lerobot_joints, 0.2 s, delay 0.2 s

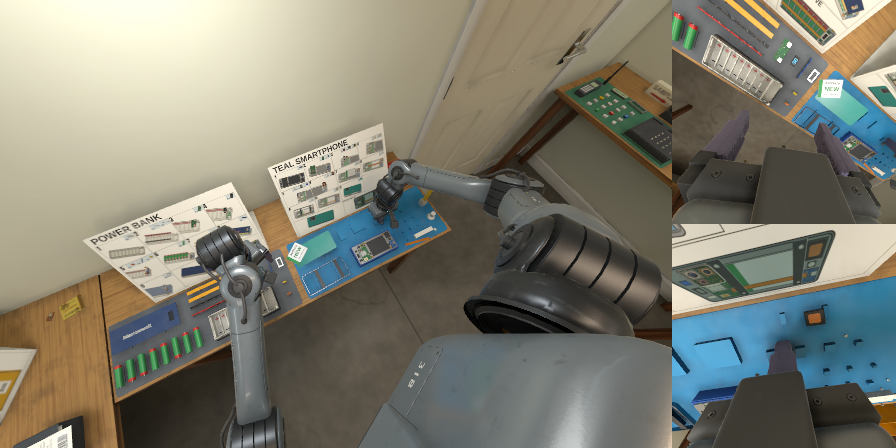R joints -3 52 -18 79 -61 -33 101, 321 -482 13, 0 0 -100, -42 -91 0, 0. L joints 24 -8 -41 89 25 -115 18, 462 -30 241, 0 0 -100, 0 -100 0, 94. Torso joints 593. Base. Head -52 66. Camera 197 -47 901, 25 -32 -91, -79 -62 0
{"right_j1.pos": -3.0, "right_j2.pos": 52.4, "right_j3.pos": -18.1, "right_j4.pos": 79.3, "right_j5.pos": -61.2, "right_j6.pos": -32.9, "right_j7.pos": 100.9, "right_grip.pos": 0, "left_j1.pos": 23.8, "left_j2.pos": -7.7, "left_j3.pos": -41.0, "left_j4.pos": 89.5, "left_j5.pos": 24.6, "left_j6.pos": -114.5, "left_j7.pos": 18.1, "left_grip.pos": 100, "t1.pos": 593.4, "forward.pos": 0.0, "left.pos": 0.0, "turn_left.pos": 0.0, "pan.pos": -51.9, "tilt.pos": 66.0}

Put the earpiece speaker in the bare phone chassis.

{"right_j1.pos": -5.1, "right_j2.pos": 53.8, "right_j3.pos": -16.8, "right_j4.pos": 82.7, "right_j5.pos": -62.3, "right_j6.pos": -32.8, "right_j7.pos": 103.4, "right_grip.pos": 0, "left_j1.pos": 23.8, "left_j2.pos": -7.8, "left_j3.pos": -41.0, "left_j4.pos": 89.4, "left_j5.pos": 24.6, "left_j6.pos": -114.5, "left_j7.pos": 18.1, "left_grip.pos": 100, "t1.pos": 593.4, "forward.pos": 0.0, "left.pos": -0.1, "turn_left.pos": 0.0, "pan.pos": -51.9, "tilt.pos": 66.0}
